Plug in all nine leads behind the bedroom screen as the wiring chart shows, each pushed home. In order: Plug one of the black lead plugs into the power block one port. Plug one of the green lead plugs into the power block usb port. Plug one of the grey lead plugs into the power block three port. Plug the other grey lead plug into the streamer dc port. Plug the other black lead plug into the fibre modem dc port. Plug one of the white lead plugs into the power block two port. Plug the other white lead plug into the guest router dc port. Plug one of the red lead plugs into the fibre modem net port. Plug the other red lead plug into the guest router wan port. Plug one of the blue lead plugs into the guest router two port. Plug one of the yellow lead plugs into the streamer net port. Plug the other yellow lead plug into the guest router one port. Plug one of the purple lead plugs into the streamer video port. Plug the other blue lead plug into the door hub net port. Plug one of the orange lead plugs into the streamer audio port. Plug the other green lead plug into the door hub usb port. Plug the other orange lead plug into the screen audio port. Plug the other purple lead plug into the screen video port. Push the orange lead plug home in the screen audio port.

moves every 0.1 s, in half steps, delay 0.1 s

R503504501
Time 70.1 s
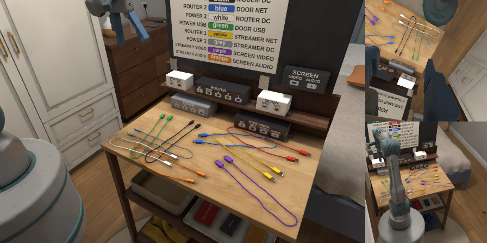C534 R448561470501600500409501541090e402472395

E492500
E471500
E439500
R505502502 E405500
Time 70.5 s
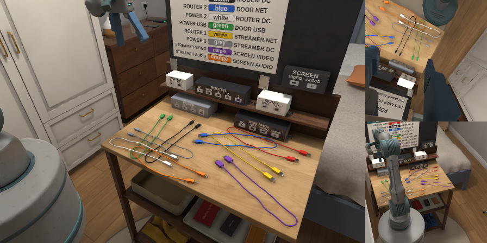C534 R447561470501600500409501541090e402472395

E376500
E355500
E345500
E347500
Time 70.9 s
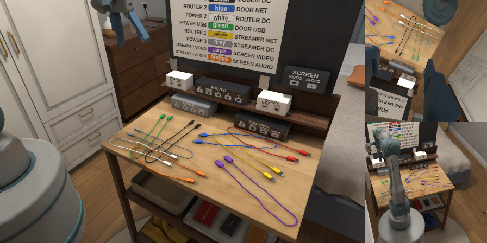C534 R448561470501600500409501541090e402472395

E360500
E383500
E415500
hold
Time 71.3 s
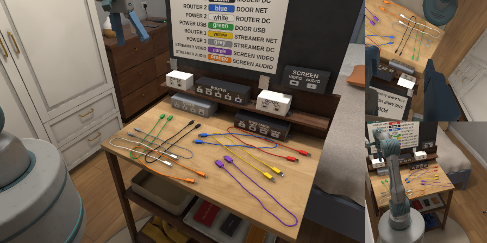C534 R448561470501600500409501541090e402472395

hold
hold
hold
hold
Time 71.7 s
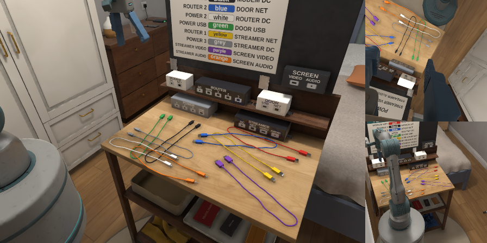C534 R448561470501600500409501541090e402472395

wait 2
E503499
E518496
E544490
E578483
E610476
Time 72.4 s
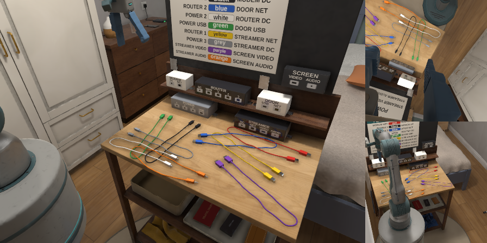C534 R448561470501600500409501541090e402472395

E636471
E653467
E660465
E658465
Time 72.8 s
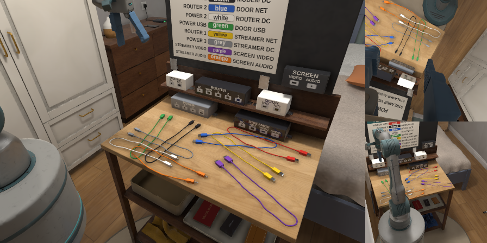C534 R448561470501600500409501541090e402472395

E645468
E623473
E592480
E557488
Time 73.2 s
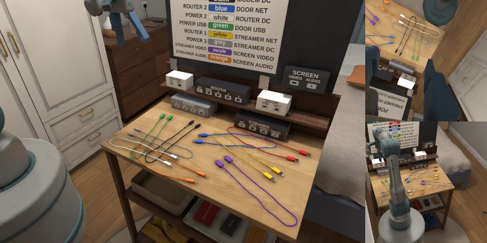C534 R448561470501600500409501541090e402472395

hold
hold
hold
hold
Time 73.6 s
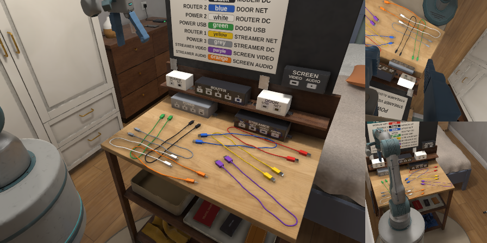C534 R448561470501600500409501541090e402472395

hold
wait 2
B501495500
B501486500
B503475500
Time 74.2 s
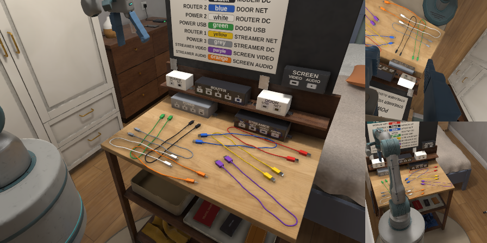C534 R449561470501600500409501541090e402472395

B504464500
B505455500
B505448500
B506441499
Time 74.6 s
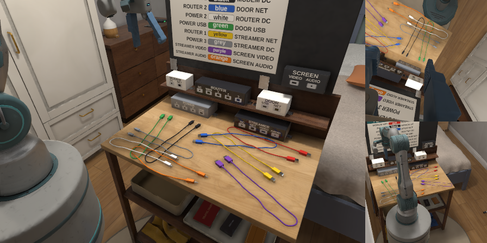C534 R465561465501600500409501541090e413471389

B507436499
B507432499
B507430499
B507429500
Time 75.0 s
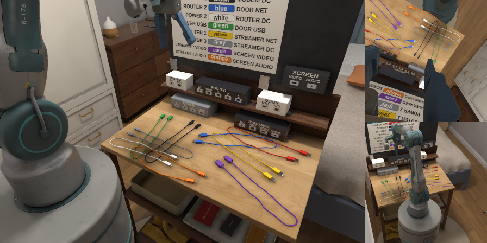C534 R490561457501600500409501541090e438471380

B507431500
B507434500
B507439499
B506446499
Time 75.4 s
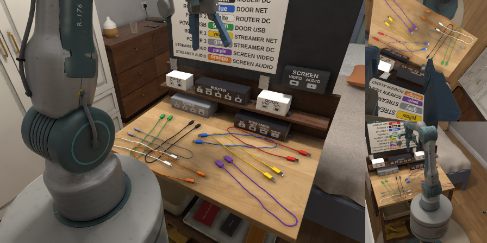C534 R517561447501600500409501541090e465471371

B505455500
B504464500
B503474500
B501486500
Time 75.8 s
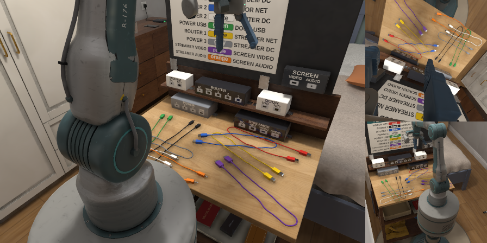C534 R534561442501600500409501541090e483471365

hold
hold
hold
hold
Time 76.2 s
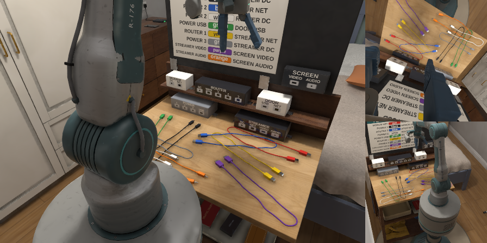C534 R536561441501600500409501541090e487471364

R499502498
R497506499
R497514497e500514500
R498526496e500526500
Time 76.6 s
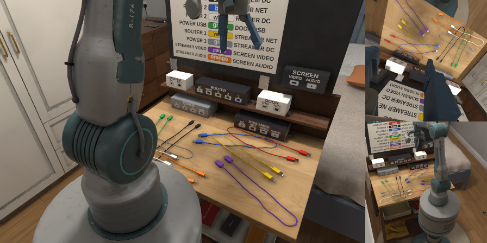C534 R536562441501600500409501541090e487471364

R498536496e500538500
R499542498e501542502
R497552499e502546504
R497556499e502546504
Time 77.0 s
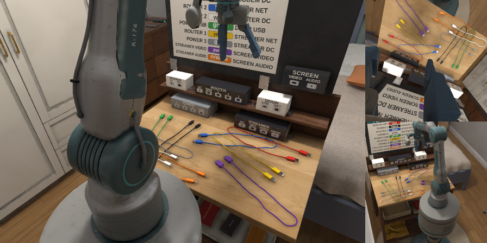C534 R536569441501600500409501541090e487478364

R497550499e501544502
R499544498e500544500
R498542496e500544500
R498546496e500544500
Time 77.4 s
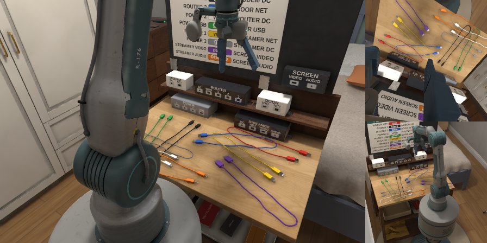C534 R536580441501600500409501541090e487487364

R499546498e501544502
R499544498e501544502
R499544498e501544502
R497544499e500544500
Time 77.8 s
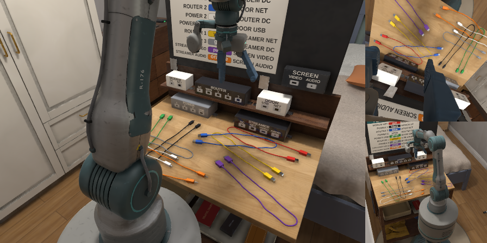C534 R536589441501600500409501541090e487496364

R497546499e500544500
R497546499e500544500
R499546498e500544500
R499544498e500544500
